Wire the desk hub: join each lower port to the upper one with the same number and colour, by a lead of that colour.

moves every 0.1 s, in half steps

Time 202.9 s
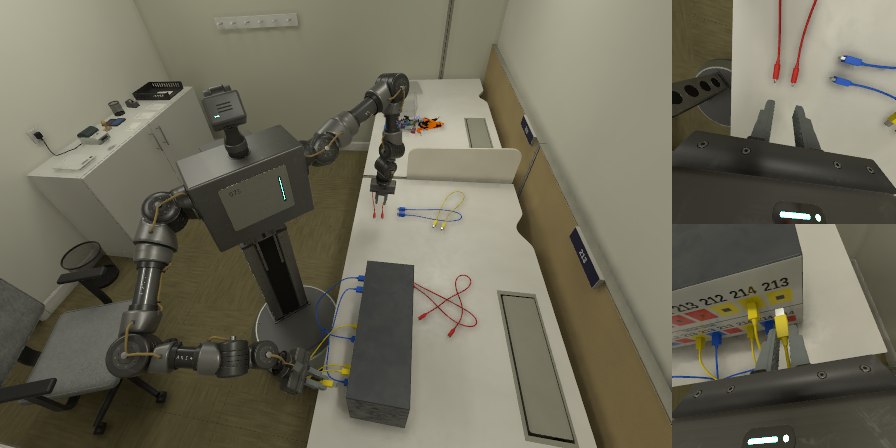C545 R472746330571570488482500402015e360684331 L531754533495600508599507484027e541624549

R530530494 L510566522513488476500
R528526496 L506564511
R519516496 L503546507
R508508500 L499524504
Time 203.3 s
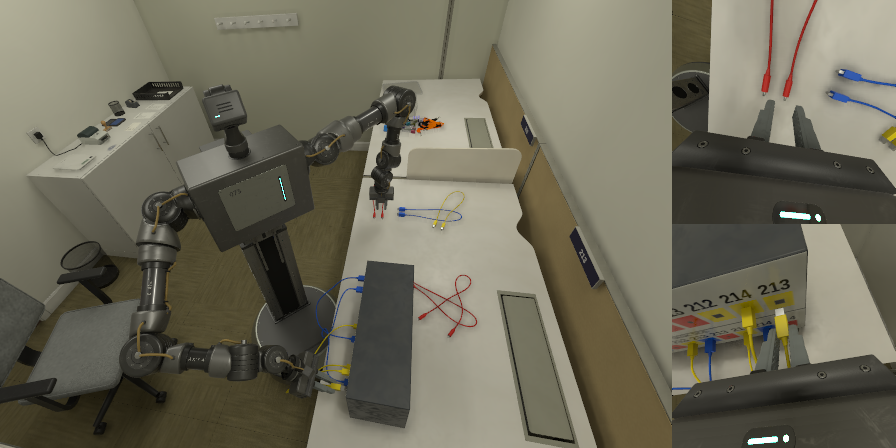C545 R476750329570570488482500402015e365688332 L532764536502599512599500488027e547635545

hold
hold
hold
hold
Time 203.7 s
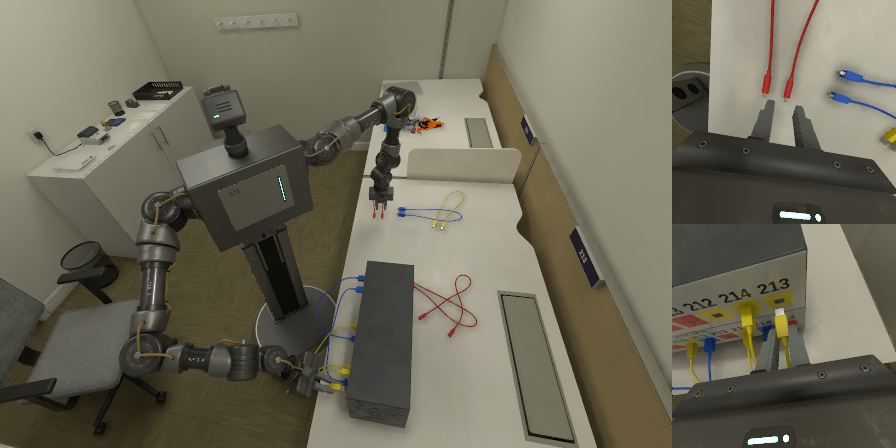C545 R476751329571570487482500402015e366688332 L532765536502599512599500488027e547636545

R504500499500502500500
R513500497
R522502494498502500500
R528500494
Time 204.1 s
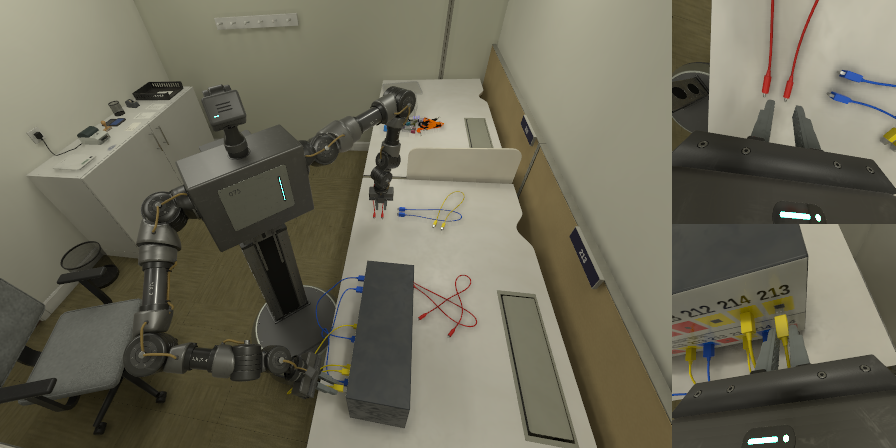C545 R479751328571570486481500402015e368688332 L532765536502599512599500488027e547636545

R528500494
R528498494
R528500496
R526500495
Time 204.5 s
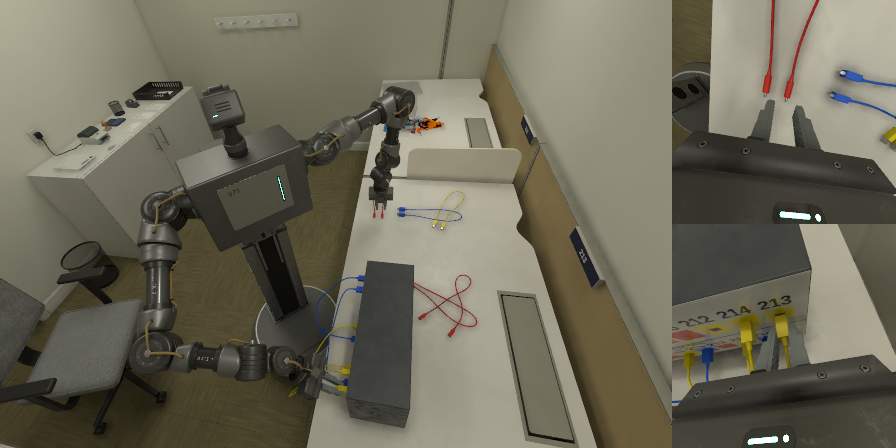C545 R481751327570570486481499402015e372688333 L531765536502599512599499488027e547636544

hold
R521500496
R523500497
R525500497
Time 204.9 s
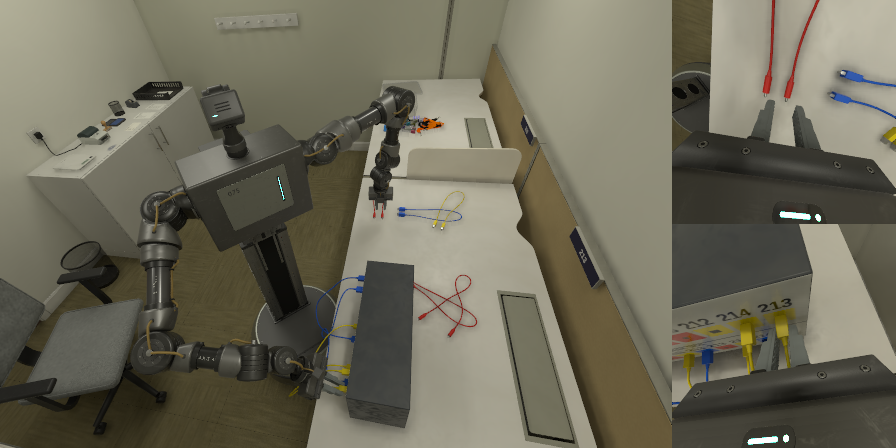C545 R482751327570570486481499402015e373688333 L531765536502599512599499488027e547636544

R528500496
R529500496
hold
hold
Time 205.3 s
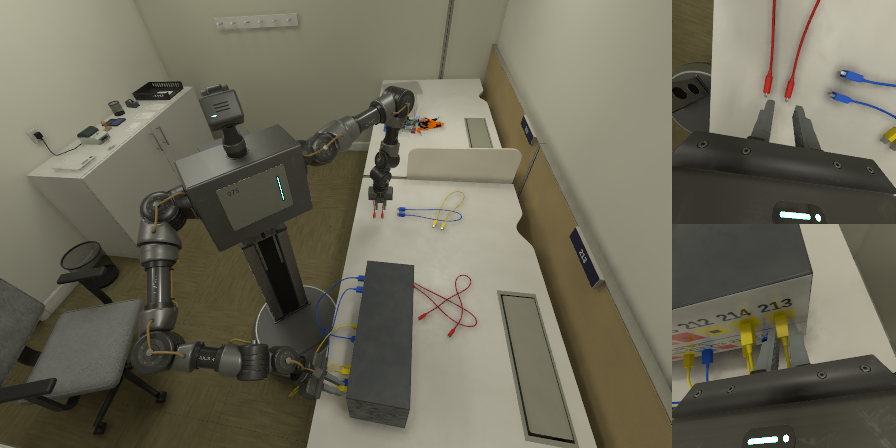C545 R482751327569571486481499402015e374688333 L531765536502599512599499488027e547636544

R504502499501500496519 B500500500
R504500501
R504500501
hold
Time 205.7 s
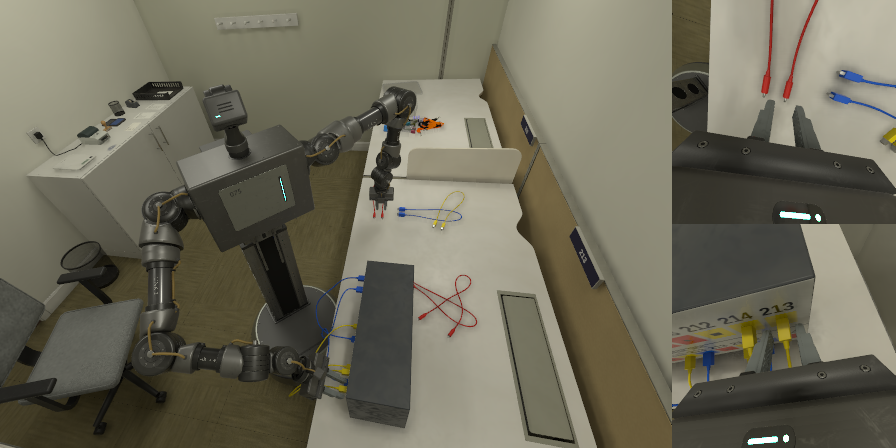C545 R483751327570570487481500402032e373688333 L532765536502599512599500488027e547636545

R494500499 L498498498
hold
R496500499
hold
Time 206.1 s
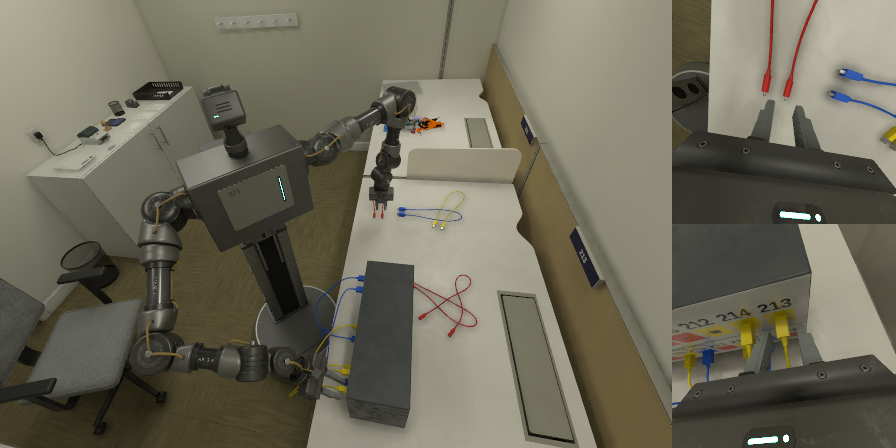C545 R482751327570570486481500402034e372688333 L532765535502599512599500488027e547636544

hold
R502500500 L500500502
hold
hold
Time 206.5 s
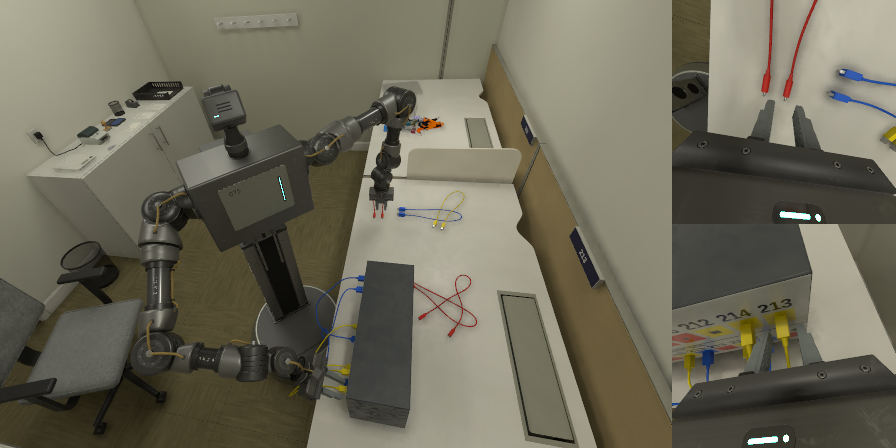C545 R483751327570570486481500402034e372688333 L532765536502599512599500488027e547636544

R483482505 L503522503500502500500
R463466509 L507544504
R436450511 L507562506
R425448515 L507564506
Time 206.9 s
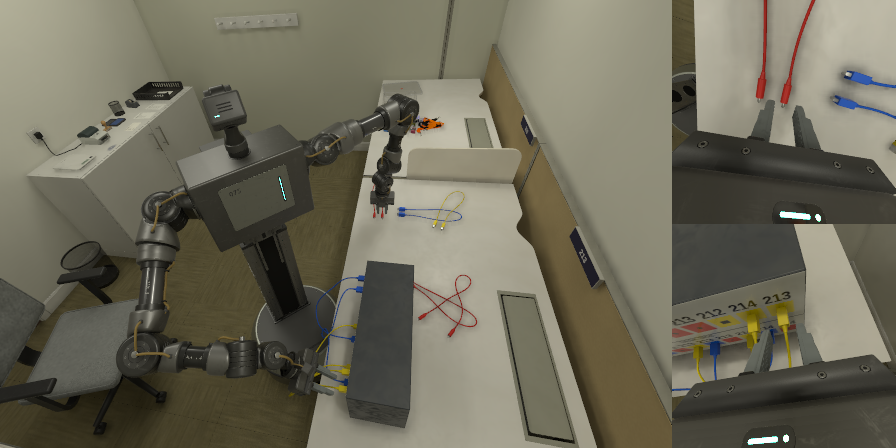C545 R475744329570570486481500402034e365685331 L533774536502599512599500487027e550643541

R428454513 L505558505
R443466510 L501546504
R468482507 L501528504
R487492503
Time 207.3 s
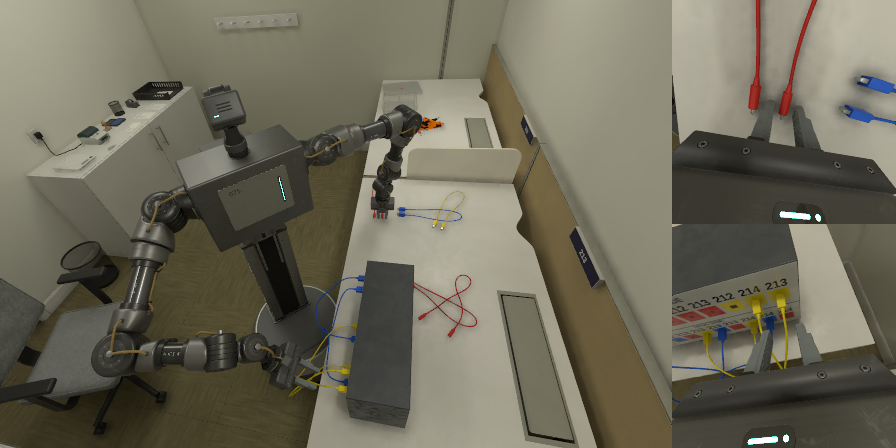C545 R465738331570570486481500402034e354681330 L534781537502599512599500487027e554652536

hold
hold
hold
R498500500500500500492 L498498500500502500473
hold
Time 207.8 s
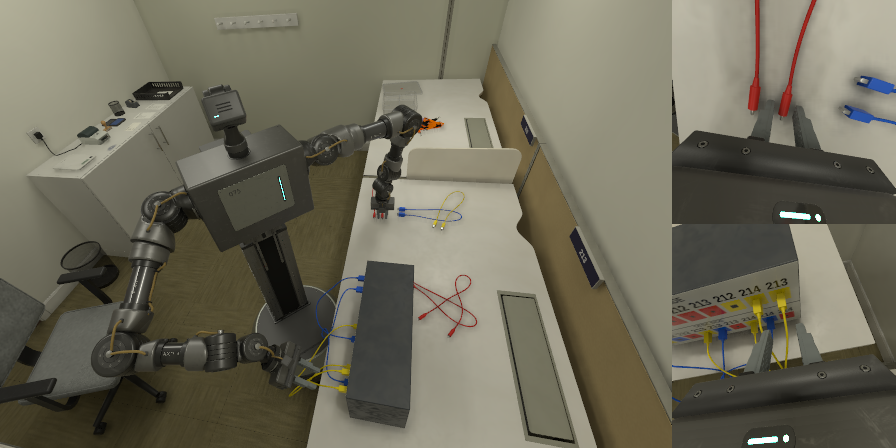C545 R465738331570570486481500402034e354681330 L534782537502599512599500486021e554652536

R500500500 L500500500
hold
hold
hold
L498484500497502503500
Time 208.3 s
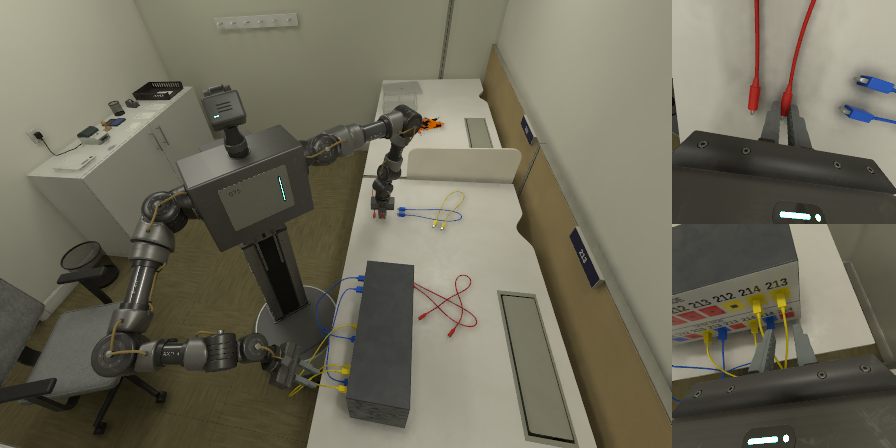C545 R465738331570570486481500402026e354681330 L534781537502599512599500486012e554652536

L492458498490508508500
L492418500479510510500
L497382497470502508500e452368551
L504352499457494509500
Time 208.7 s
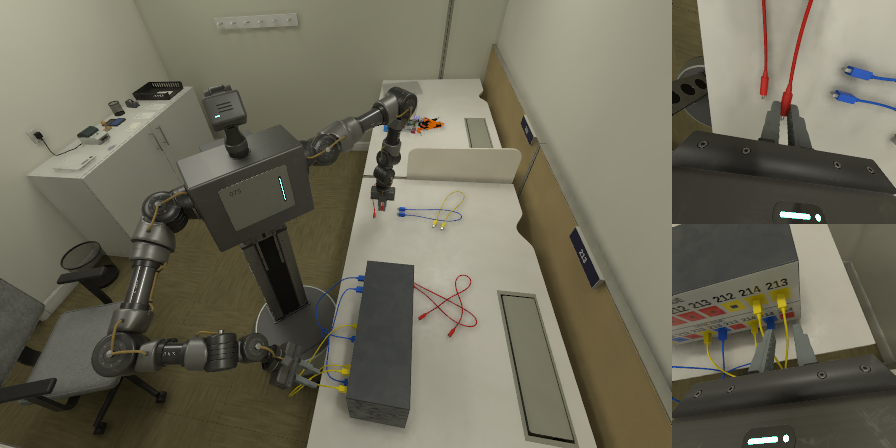C545 R465738331570570486481500402026e354681330 L533765537496600498598503483012e548637543

R498500500 L508332502446494515500
L511322506438494524500
L514318509434494531500
L518320512435492537500
